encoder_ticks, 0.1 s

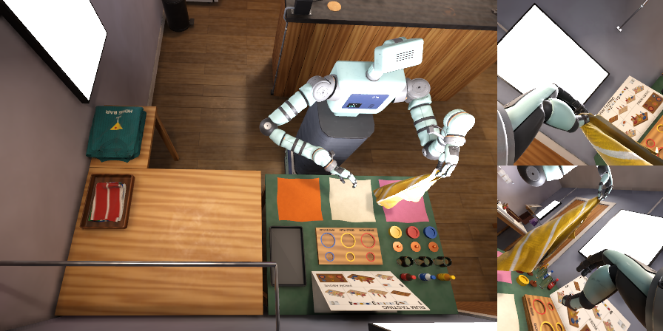R joints 37 60 -48 124 15 -22 62, 466 -79 261, 47 52 -71, 48 52 71, 49, tips 12 9 104, 17 70 105, 3 70 105. L joints 77 25 -2 110 86 -149 84, 519 142 561, 46 -8 -88, -87 17 -47, 0, tips 12 -36 103, 17 -46 105, 4 -44 104. Torso joints 315. Base. Camera 871 -626 1495, -37 4 -93, 0 100 4
2473,2734,1507,3462,2220,1799,2750,49,12,9,104,17,70,105,3,70,105,2922,2332,2030,3304,3030,353,3003,0,12,-36,103,17,-46,105,4,-44,104,315,0,0,2048

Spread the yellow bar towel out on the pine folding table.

2473,2734,1507,3461,2220,1799,2750,49,12,9,104,17,69,105,3,71,105,2922,2333,2031,3304,3031,353,3003,0,15,-50,97,17,-35,101,4,-41,102,315,0,0,2048
